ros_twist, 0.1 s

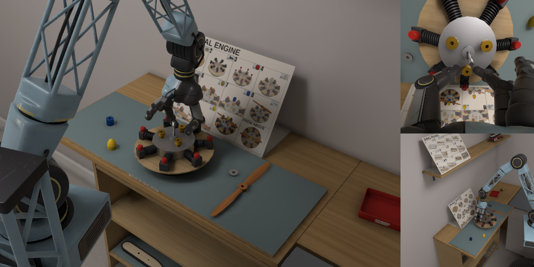R 588 -146 1015, 2 6 -100, 30 95 7, 25, tips 0 -26 176, 30 106 171, 0 23 178, -30 107 170. Base. Camera -526 -553 1844, 77 24 -59, 31 -95 1

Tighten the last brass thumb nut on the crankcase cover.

twist: {linear: {x: 0.000, y: 0.000, z: 0.000}, angular: {x: -0.04, y: -0.13, z: 1.91}}
gripper: {position: 0.025}
thumb: {thumb_x: 0.000, thumb_y: 0.019, thumb_z: 0.001}
index: {index_x: 0.000, index_y: 0.130, index_z: -0.100}
middle: {middle_x: 0.000, middle_y: -0.019, middle_z: 0.000}
ring: {ring_x: 0.000, ring_y: 0.120, ring_z: -0.090}
cmd_vel: {linear: {x: 0.000, y: 0.000}, angular: {z: 0.00}}
